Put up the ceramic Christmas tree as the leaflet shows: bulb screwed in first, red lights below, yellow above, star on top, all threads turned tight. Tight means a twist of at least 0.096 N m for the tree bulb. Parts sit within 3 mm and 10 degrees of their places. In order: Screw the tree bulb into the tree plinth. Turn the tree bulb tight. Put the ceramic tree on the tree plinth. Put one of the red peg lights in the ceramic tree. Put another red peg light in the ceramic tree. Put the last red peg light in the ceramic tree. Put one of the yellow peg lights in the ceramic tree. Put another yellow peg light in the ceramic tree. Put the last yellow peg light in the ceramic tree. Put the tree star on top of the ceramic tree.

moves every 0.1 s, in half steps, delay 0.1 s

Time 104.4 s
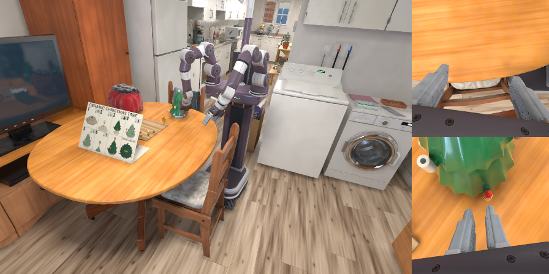C530 R462689664483589541590497544020e473569640 L514649553460589520560509579094e567550579

R402468435486458493500
R401468438489460497500
R403470439492460500500
R401472438495460503500
R399476438497460505500
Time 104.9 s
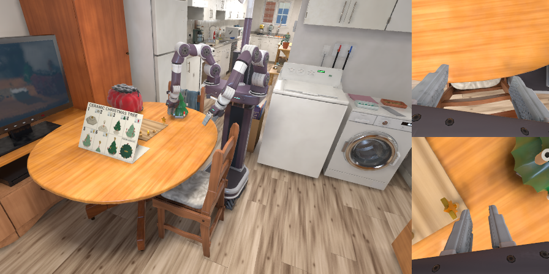C530 R437682647478595523567498574028e464560641 L514649553460590520560509579094e567550580

R397482438499460504500
R397492440499462504500
R397504440499462506500
R398514442500462508500
R396522443500462508500
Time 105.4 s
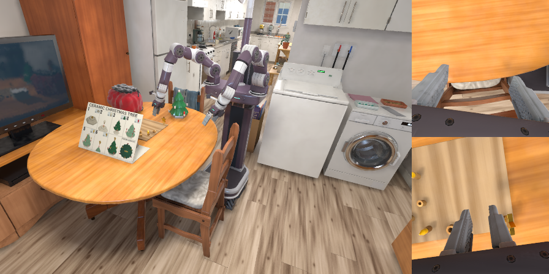C530 R410679631469594513537499593028e456563638 L513649553460590520560509579094e567550580

R397522440500460510500
R400516434499460515500
R406512434499464515500
R416514442499468515500
R434518458497476513500
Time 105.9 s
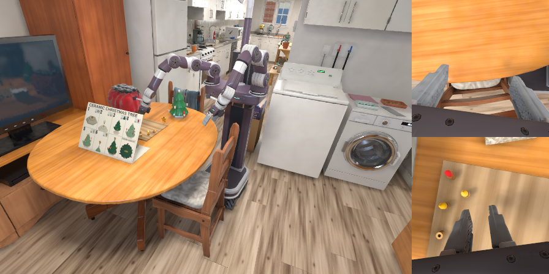C530 R384685614459591501503500600028e449580635 L513649553460590520560509579094e567550580

R455522476498488509500
R474518488499494504500
R491508496499498502500
R500500500
hold
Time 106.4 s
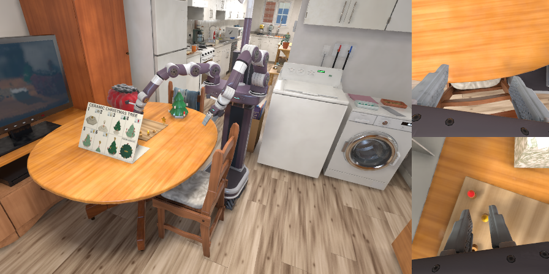C530 R373689608454589496490500600028e447594635 L513649553460590520560509579094e567550580

hold
hold
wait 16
L502500501
R502496501e502502500 L502506501e500510500
Re500504500 L502516501e500520500
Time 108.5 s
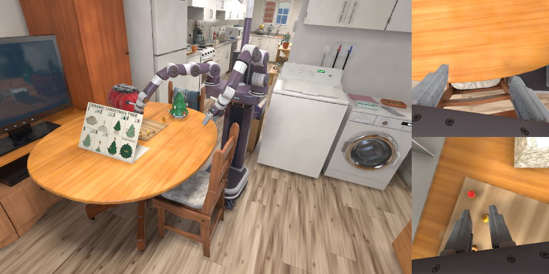C530 R373690608454589495491500600028e447594635 L513650553460590520560509579094e567550580

R504496501e502502500 L504522501e500526498
Re502502500 L502528500e500530498
Re502506500 L502534500e498536499
Re502508501 L502536501e497538497
Re504510501 L504536501e500538498
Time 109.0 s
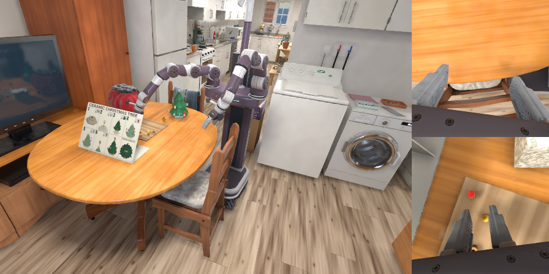C530 R373689608454589495491501600028e448594635 L513657553460590520560509579094e567557579

Re504510501 L504536501e500540502
Re504510501 L502530500e500536502
R502496500e502510501 L502524501e500528500
R502500501e502510500 L502518501e500522498
L502508500
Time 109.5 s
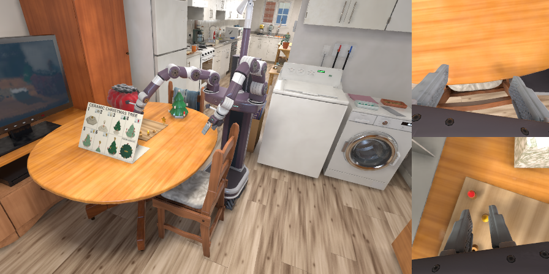C530 R373690608454589495491501600028e449596635 L514666553460590520560509579094e567566580

hold
hold
hold
R485502487
R467510475501498498500
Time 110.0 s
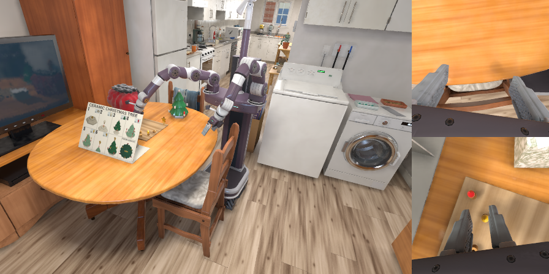C530 R373690608454589495491500600028e449596636 L514667553460590520560509579094e567567579

R462526478
R468536487500498500500
R479538497
R490532500
R498518500
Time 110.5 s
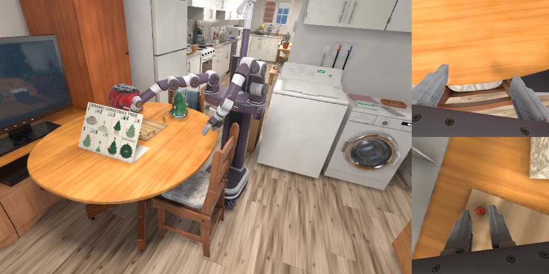C530 R364698604456589495490500599028e447617635 L513667553460590520560509579094e567567580

hold
hold
R502496501500500500472
hold
hold
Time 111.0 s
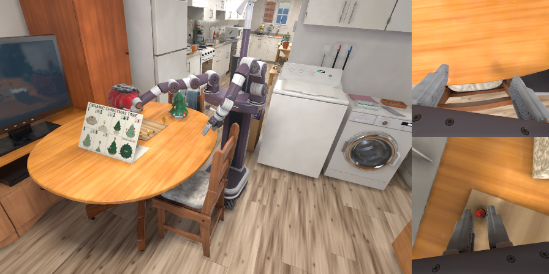C530 R364699603455589495489500599012e448622635 L514667553460590520560509579094e567567580

hold
R504494501
R504482501
R502468501
R502458501
R504456501
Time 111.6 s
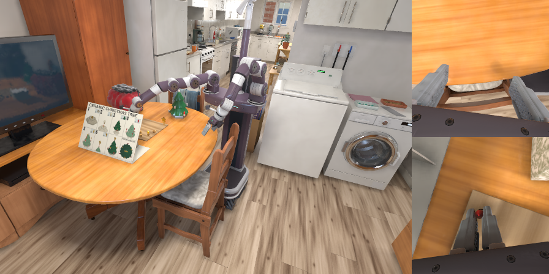C530 R364696603455589495489500599012e447619635 L514667553460590520560509579094e567567579

R504462501
R504470501
R502482501
hold
hold
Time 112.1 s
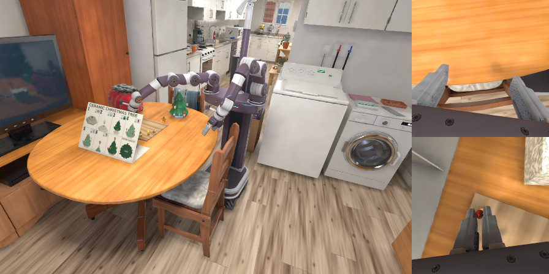C530 R364689603455589495489500599012e447611635 L514667553460590520560509579094e567567579

R504498501
hold
R504496501 L502498501
R502488501 L502490501
R502476501e500482500 L502478501e500482500
R504460501e500466500 L502462501e498464499
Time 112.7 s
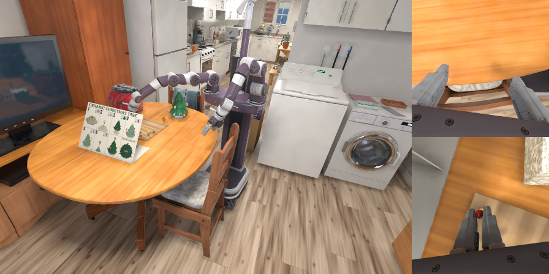C530 R364688603455589495489500599012e447610635 L513666553460590520560509579094e567567580

R504446501e500452500 L502450501e497452497
R504440501e500448500 L504442501e500448500
R502438501e500448500 L502440500e500448502
R504446501e500454500 L502446500e500452500
R504452501e500458500 L502452501e498456499
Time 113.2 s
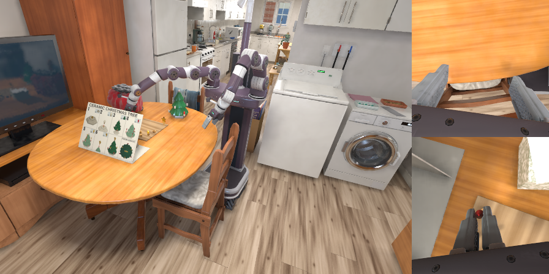C530 R364675603455589495489500599012e447597635 L514653553460590520560509579094e568555580

R502452501e500458500 L504452501e500456498
R502450501e500456500 L502452501e500456498
R504452501e500458500 L502454501e497456497
R504458501e500464500 L502460501e497460495
R504470501e500476500 L504472501e497472495
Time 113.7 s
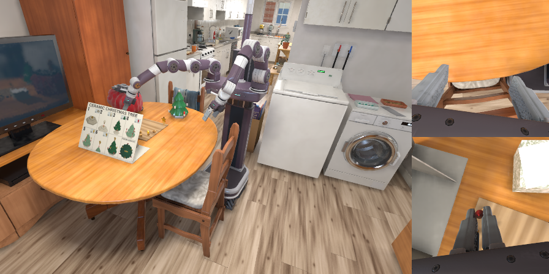C530 R364663603455589495489500599012e447584635 L513641553460590520560509579094e568542580

Le497490497
hold
R502496501
hold
hold
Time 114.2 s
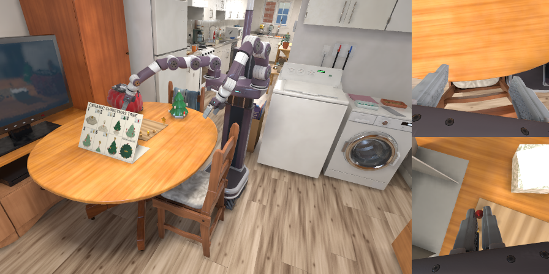C530 R364659603455589495489500599012e447581635 L514638553460590520560509579094e567538580

R509498520500512502500
R514502542500526502500
R521508563500542500500
R527512576500552500500
R532518581502556500500
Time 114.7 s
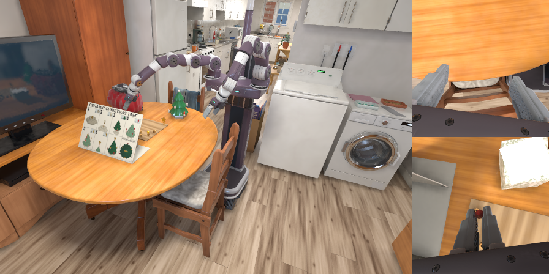C530 R366660611455589503507501600012e447576636 L514638553460590520560509579094e567538580

R534518580502558500500
R538518579502560500500 L502498500
R541516577502560500500
R544516574502560500500
R548516571501560498500
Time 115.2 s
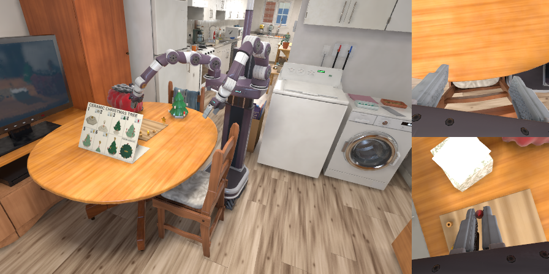C530 R374666631462589525556501583012e446572639 L513638553460590520560509579094e567538580

R554516569501560498500
R560520570502560500500
R562520569502560500500
R566522570502560500500
R568522570500560500500
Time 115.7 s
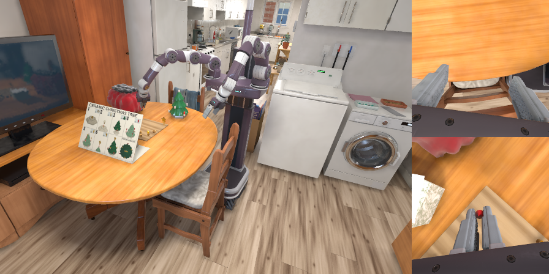C530 R386671648479589539588500547012e445572643 L513638553460590520560509579094e567538580

R570522569500560498500
R569520566500560498500
R568518562501560498500
R564516559502560500500
R562514553500558500500
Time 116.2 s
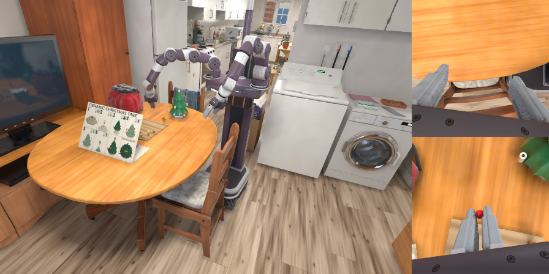C530 R404678667505590544599500489012e443572652 L513637553460590520560509579094e567538580

R562512551500558500500
R561512549500556500500
R559514548500552500500
R556516544500544498500
R544516537500528498500
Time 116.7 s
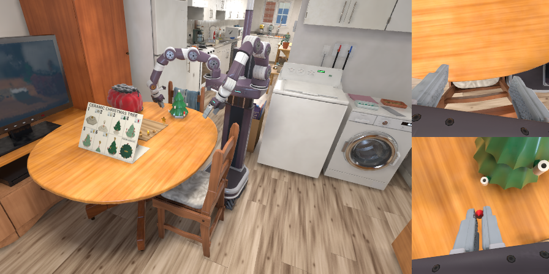C530 R420683681526590535581500441012e441572664 L513637553460590520560509579094e567538580

R532514529500514500500
R520508516
hold
R502498500500500500500
hold
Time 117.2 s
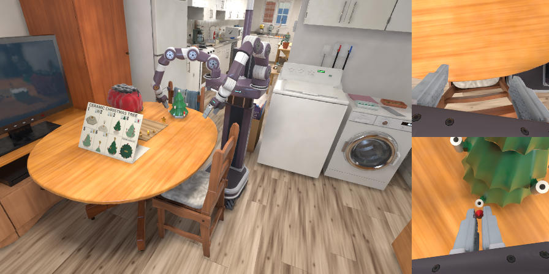C530 R427686687531590531571500430012e441573669 L513637553460590520560509579094e567538580

hold
R503498505
R508498508
R510500508
R510500508
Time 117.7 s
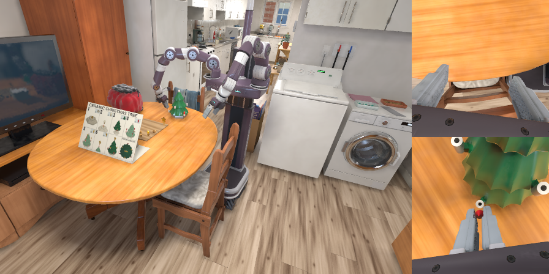C530 R427686688531590531571499430012e441573670 L513638553460590520560509579094e567538580

R511500510
R509500510
R508502508498500500500
R508502506
R507504504
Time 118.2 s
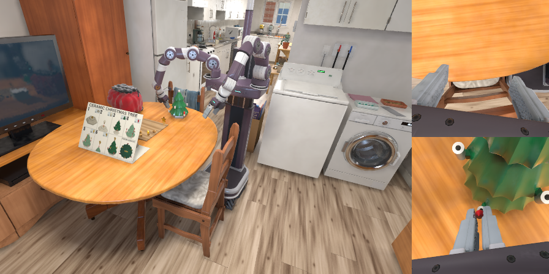C530 R429687690531590531571499430012e441573672 L513638553460590520560509579094e567538580

R505508503
R502510501
R502508500
R502508500
R502510501
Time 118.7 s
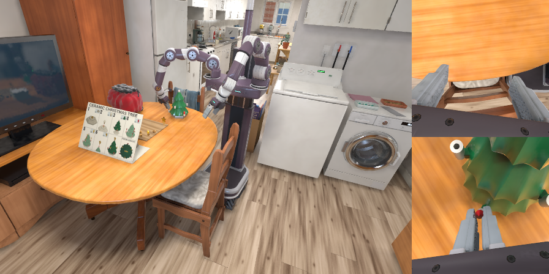C530 R429689690531590530571499430012e441575672 L513638553460590520560509579094e567538580

R502510501
R502508500
R502508500500500502500
R502508500
hold
